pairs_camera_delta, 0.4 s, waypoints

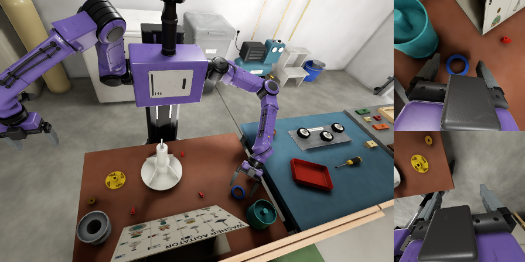R -541 42 609, -15 64 75, -95 12 -29, 94. L 209 269 842, -44 89 13, -86 -45 22, 89. Base. Camera 829, 15 -64 -75

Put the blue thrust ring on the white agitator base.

R: position x=+0 y=+0 z=+0 | L: position x=-5 y=+20 z=+22 | base forward=+0 left=+0 turn_left=+0.0
